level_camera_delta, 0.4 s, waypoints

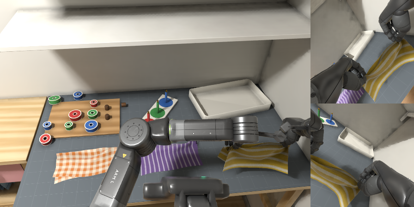R 463 704 585, 0 100 0, 0 0 100, 0, tips 16 39 123, 21 52 125, 4 50 125, -12 47 122, -27 49 109. L 283 704 567, 1 100 1, -21 1 -98, 0, tips 17 -44 122, 22 -59 125, 4 -54 124, -12 -52 121, -27 -70 109. Base. Camera 855, 0 67 74, 100 -1 0

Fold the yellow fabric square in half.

R499500500500500500500t500511496i499493497m500496498r500501500l500500500 L500500500500500500500t500494498i500507498m500502499r500500500l500500500 B500500500
